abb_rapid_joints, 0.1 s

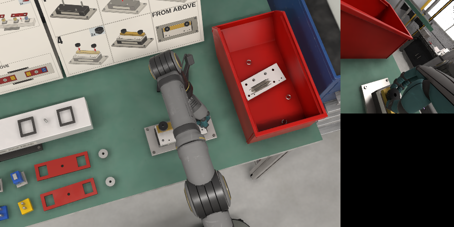R joints -9 47 -12 51 -10 115 148, 497 -32 69, -1 0 -100, -88 -47 0, 18, tips 11 23 104, 20 53 105, 6 54 105. Torso joints 408. Base. Camera 172 149 1264, 28 -9 -95, -29 -96 1
MoveAbsJ [-8.5,47.2,-11.6,50.7,-9.9,115.3,148.1], vmax, fine, tool0;
g_MoveTo 17.7;
Set_thumb [10.8,23.5,104.1];
Set_index [20.2,53.2,104.7];
Set_middle [6.2,54.3,104.6];
Set_torso [408.2];
Set_base [0.0,0.0,0.0];

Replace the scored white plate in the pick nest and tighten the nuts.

MoveAbsJ [-6.7,46.8,-7.4,51.0,-12.6,115.3,149.0], vmax, fine, tool0;
g_MoveTo 2.5;
Set_thumb [20.2,49.4,93.9];
Set_index [17.8,41.7,100.8];
Set_middle [5.1,42.2,99.4];
Set_base [-0.1,0.1,0.0];
